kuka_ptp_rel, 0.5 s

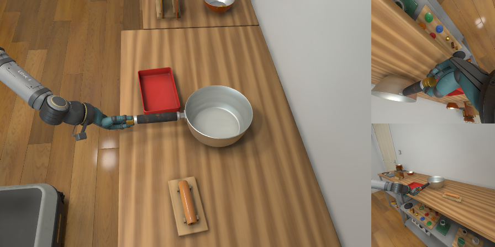R joints -51 58 -73 101 -59 -50 -64, 663 17 67, 100 2 0, -1 33 -94, 20, tips 11 17 104, 20 49 106, 5 50 105. Torso joints 471. Base. Camera 736 -580 868, 9 58 -81, 99 -11 4

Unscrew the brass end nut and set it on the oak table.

PTP_REL {A1 -7.24, A2 8.70, A3 -5.55, A4 -0.42, A5 -8.19, A6 11.66, A7 -2.12}
GRIP(4.6)
SET_middle({middle_x 0.2, middle_y -1.2, middle_z -0.2})
SET_torso({t1 0.9})
